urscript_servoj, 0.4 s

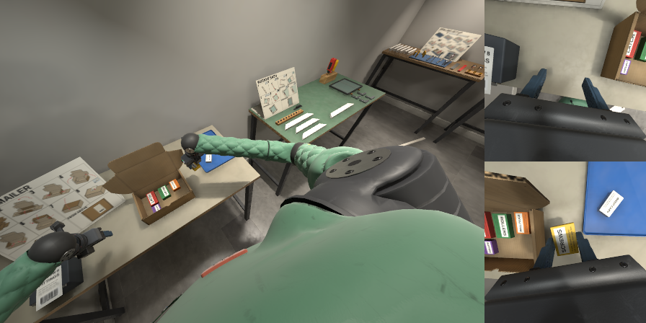R joints 33 38 -52 110 39 -87 40, 709 -160 133, 26 6 -96, 23 -97 0, 41. L joints 26 64 -56 128 36 -73 61, 582 318 146, 37 0 -93, -1 -100 0, 70. Torso joints 932. Base. Camera 121 -44 844, 49 -38 -79, -60 -80 0
servoj([0.5753, 0.6711, -0.9076, 1.9263, 0.6832, -1.5203, 0.6905]) # right
rq_move(159) # right
servoj([0.4548, 1.1228, -0.9828, 2.2293, 0.6216, -1.2671, 1.0608]) # left
rq_move(93) # left
set_torso([0.932])
set_base([0.000, 0.000, 0.0000])

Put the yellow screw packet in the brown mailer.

servoj([0.5770, 0.4931, -0.9739, 1.9462, 0.5412, -1.6729, 0.9512]) # right
rq_move(180) # right
servoj([0.4550, 1.1228, -0.9829, 2.2311, 0.6207, -1.2690, 1.0620]) # left
set_base([0.000, 0.000, -0.0004])
